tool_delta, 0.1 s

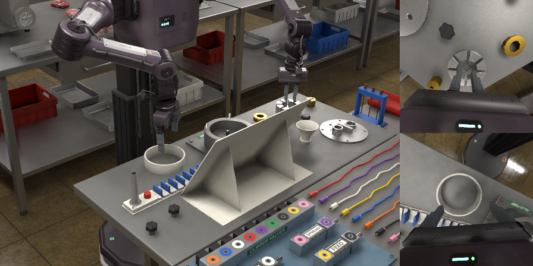R -93 918 1619, 5 99 10, 32 -11 94, 110. L 371 947 2007, 0 100 0, -100 0 2, 22. Base. Camera 1013, 1 49 87, 100 -1 0

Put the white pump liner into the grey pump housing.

R502495504507501494500 L500500499
